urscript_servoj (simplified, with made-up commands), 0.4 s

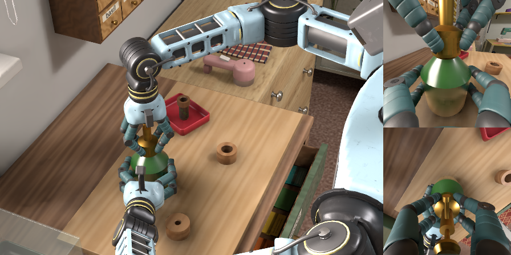R joints 89 23 -93 74 -90 86 11, 550 -98 144, 0 0 -100, -77 -64 0, 19, tips 19 -17 129, 19 18 130, -19 17 130, -19 -17 130. L joints 64 22 -105 71 -140 -24 -62, 546 -94 73, 34 -93 -16, -94 -34 0, 76, tips 19 44 131, 19 -48 131, -19 -48 131, -19 44 131. Torso joints 764. Camera 22 765 1073, 33 -67 -66, -91 -42 -2
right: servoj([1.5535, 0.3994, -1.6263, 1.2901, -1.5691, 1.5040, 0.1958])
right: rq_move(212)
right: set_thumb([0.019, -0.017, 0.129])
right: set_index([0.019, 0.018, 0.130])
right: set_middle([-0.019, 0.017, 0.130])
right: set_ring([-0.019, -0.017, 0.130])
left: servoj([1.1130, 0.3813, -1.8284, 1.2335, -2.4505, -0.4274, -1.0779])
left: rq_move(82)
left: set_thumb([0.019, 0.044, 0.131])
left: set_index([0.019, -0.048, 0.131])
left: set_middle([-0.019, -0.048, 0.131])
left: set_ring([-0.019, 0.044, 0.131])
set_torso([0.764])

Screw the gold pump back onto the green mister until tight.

right: servoj([1.5500, 0.4063, -1.6169, 1.2996, -1.5745, 1.5082, 1.2404])
right: rq_move(245)
right: set_thumb([0.018, 0.009, 0.114])
right: set_index([0.019, -0.024, 0.101])
right: set_middle([-0.019, -0.022, 0.103])
right: set_ring([-0.019, 0.022, 0.103])
left: servoj([1.1098, 0.3844, -1.8252, 1.2373, -2.4499, -0.4279, -1.0821])
left: rq_move(116)
left: set_thumb([0.019, 0.008, 0.124])
left: set_index([0.019, 0.007, 0.115])
left: set_middle([-0.019, 0.006, 0.115])
left: set_ring([-0.019, -0.007, 0.115])
